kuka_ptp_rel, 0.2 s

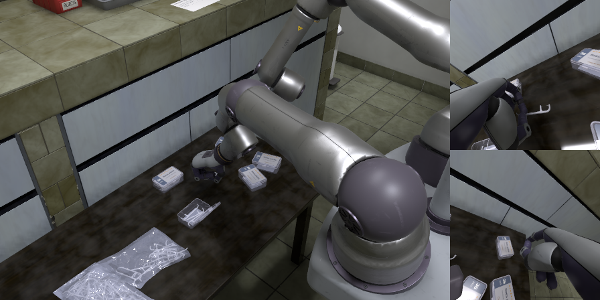R joints 1 68 93 55 -36 -47, 576 -227 148, 2 -1 -100, 93 -37 2, 0, tips 36 86 104, 29 124 133, 6 28 83, -11 25 77. L joints -17 100 49 89 -34 -71, 606 -30 32, 1 -4 -100, -95 -30 0, 0, tips 17 -43 112, 23 -55 114, 6 -32 82, -11 -28 72. Camera -106 651 941, 54 -57 -62, -73 -68 0

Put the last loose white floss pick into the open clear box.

L: SET_middle({middle_x 0.0, middle_y -0.4, middle_z 1.2})
L: SET_ring({ring_x 0.0, ring_y 0.5, ring_z 1.3})
